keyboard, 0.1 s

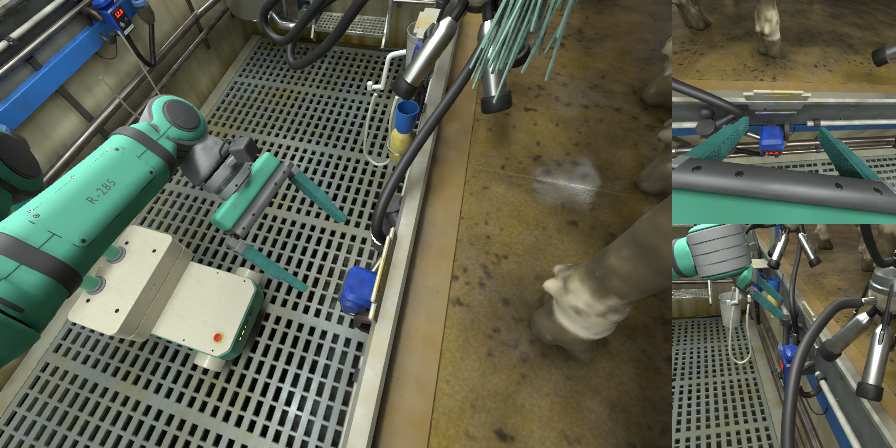R -61 469 206, 65 68 -34, -46 0 -89, 128. Camera 1571, -6 88 47, 100 7 0

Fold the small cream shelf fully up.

> a1 j1
